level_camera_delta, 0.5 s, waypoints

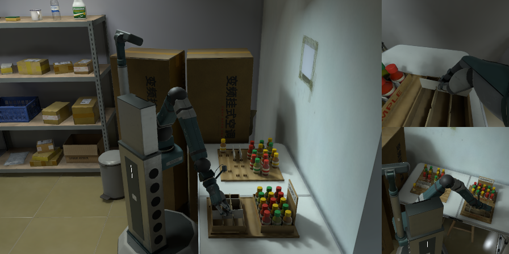R 153 970 1229, 60 80 -8, -19 4 -98, 0, tips 15 39 125, 21 50 125, 4 54 125. Base. Camera 1063, -1 41 91, 100 2 0

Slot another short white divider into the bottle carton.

R499509500500500500500t503518493i499495497m500497498 B500500500
